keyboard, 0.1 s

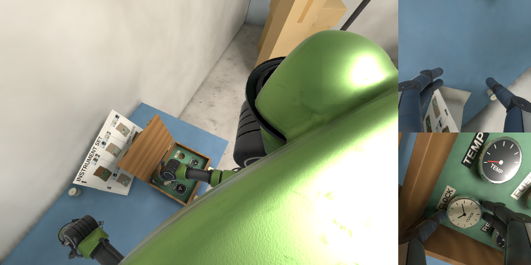R -195 950 179, 0 100 0, 99 0 15, 64, tips 0 -42 145, 12 40 146, -12 38 146. L -497 818 -53, -18 98 3, -97 -18 -15, 78, tips 0 48 146, 12 -47 147, -12 -47 147. Base. Head -43 62. Camera 1003, 0 88 47, 100 0 0

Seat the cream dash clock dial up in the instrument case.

R> r2 z29 thumb 0 1 0 middle 0 3 0 L> a21 f7 w3 e1 l1
